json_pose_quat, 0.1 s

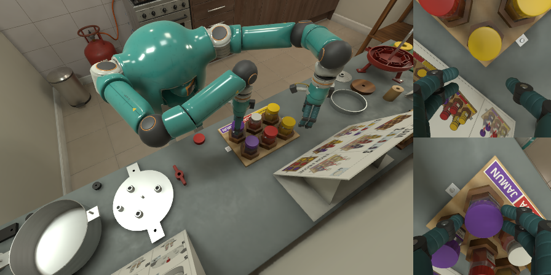R 412 119 894, -1 0 -100, -76 65 1, 49, tips 0 -34 146, 12 32 147, -12 32 147. L 531 327 931, 4 0 -100, -67 74 -3, 62, tips 0 40 145, 12 -38 146, -12 -39 147. Base. Camera 767 -181 1464, -53 24 -82, 49 87 -6
{"right": {"position": [0.412, 0.119, 0.894], "rotation": [0.004, 0.419, -0.908, -0.001], "gripper": 0.049, "thumb": [0.000, -0.034, 0.146], "index": [0.012, 0.032, 0.147], "middle": [-0.012, 0.032, 0.147]}, "left": {"position": [0.531, 0.327, 0.931], "rotation": [0.019, -0.360, 0.933, -0.009], "gripper": 0.062, "thumb": [0.000, 0.040, 0.145], "index": [0.012, -0.038, 0.146], "middle": [-0.012, -0.039, 0.147]}, "base": [0.000, 0.000, 0.000]}

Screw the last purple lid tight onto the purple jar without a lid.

{"right": {"position": [0.412, 0.119, 0.892], "rotation": [0.004, 0.463, -0.886, 0.000], "gripper": 0.030, "thumb": [0.000, -0.028, 0.146], "index": [0.012, 0.027, 0.147], "middle": [-0.012, 0.029, 0.147]}, "left": {"position": [0.531, 0.326, 0.932], "index": [0.012, -0.039, 0.146]}}
